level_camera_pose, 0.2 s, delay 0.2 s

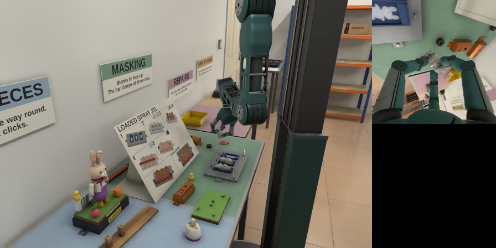R 168 498 1206, -20 87 45, -60 -47 65, 28, tips 0 -22 152, 20 12 152, -18 11 151. Base. Camera 601, 0 36 93, 100 0 0
R542624551480587545440453565028t500500500i500500500m500500500 B500500500

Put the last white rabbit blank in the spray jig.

R548627538488598518403484519012t500507497i489491494m505499499
